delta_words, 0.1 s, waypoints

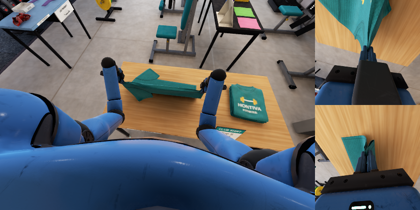R 339 670 437, 3 98 19, -14 19 -97, 8. L -282 671 527, 3 98 18, -14 19 -97, 5. Base. Camera 885, 0 90 43, 100 0 0

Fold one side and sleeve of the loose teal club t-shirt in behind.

R left 3 up 32 away 20 tipaway 4 tipright 1 open 1 L left 3 up 33 away 21 tipaway 4 close 5 B499500500
